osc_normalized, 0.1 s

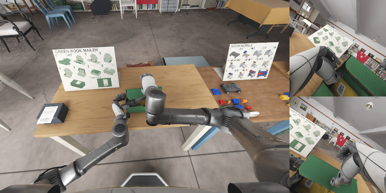R 593 2 199, 49 11 -87, 87 6 49, 75, tips 11 5 134, 25 96 135, 6 96 135, -11 97 131. L 586 107 113, 85 -46 -25, -50 -85 -14, 25, tips 16 -33 133, 25 -76 135, 6 -72 135, -12 -70 131. Base. Head 0 50. Camera 131 0 677, 64 -1 -77, -1 -100 0

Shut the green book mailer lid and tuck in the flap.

[0.000, 0.000, 0.000, 0.000, 0.000, 0.000, -0.43, 0.000, 0.000, 0.000, 0.000, 0.000, 0.000, 0.000, 0.000, 0.000, 0.000, 0.000, 0.000, 0.000, 0.000, 0.000, 0.000, 0.000, 0.000, 0.10, -0.002, 0.018, 0.000, 0.000, -0.008, -0.001, 0.000, -0.014, 0.001, 0.000, -0.026, 0.000, 0.000, 0.000, 0.000, 0.000, 0.000]
